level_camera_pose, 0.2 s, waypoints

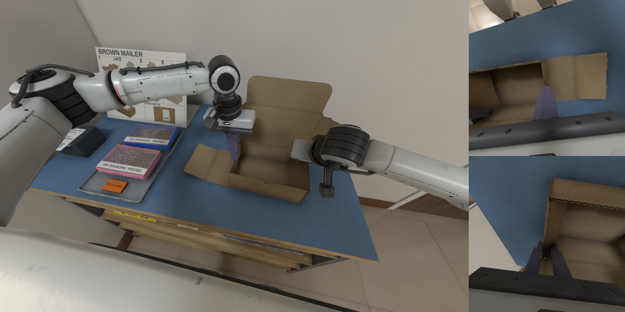R 233 409 333, 16 81 56, -96 1 27, 23. L 3 398 339, 10 99 0, -96 10 26, 0. Base. Head 12 50. Camera 479, 0 76 64, 100 0 0
R558602333516581556404501527023 L501599335510599500404510526000 B500500500 E500500

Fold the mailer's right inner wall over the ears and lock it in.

R558607333518574565404500526017 L500603335508600498404509526000
